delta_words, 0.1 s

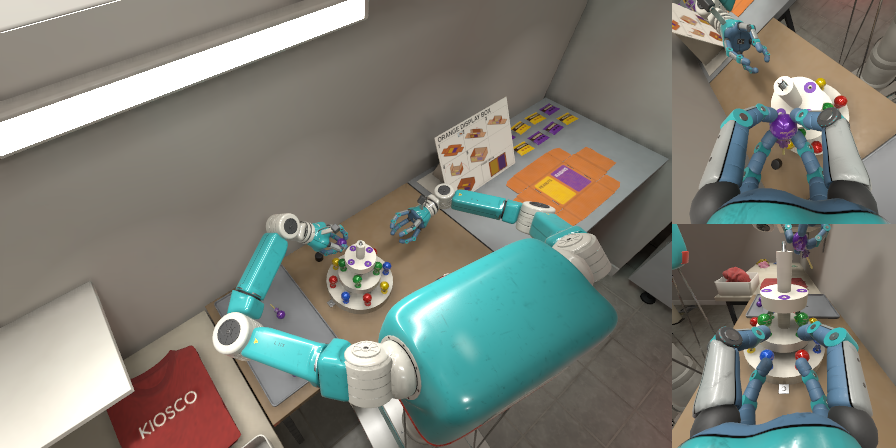R 174 998 741, -79 17 -59, -33 70 64, 44, tips 0 -29 123, 29 0 123, 0 29 123, -29 0 123. L -14 903 639, 70 68 22, 49 -23 -84, 24, tips 0 18 123, 19 0 123, 0 -19 122, -19 0 122. Base. Camera 1163, -3 79 62, 100 3 0

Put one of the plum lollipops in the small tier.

R left 1 tipaway 0 open 1t500500500i500500500m500500500r500500500 L right 37 up 34 away 25 tipnear 2 ccw 9 tipright 12 close 15t500487494i480500490m500518491r519500491 B500500500
